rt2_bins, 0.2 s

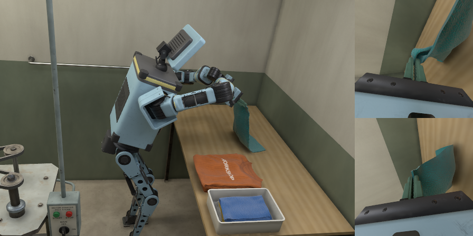R 594 -98 1142, 85 0 -52, -52 -1 -85, 3. L 612 97 1142, 83 -3 -56, -55 -15 -82, 4. Base. Camera -276 -1764 1981, 23 85 -47, 97 -21 11

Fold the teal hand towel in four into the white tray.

0 114 128 114 128 130 128 251 115 128 114 127 131 129 255 128 128 128
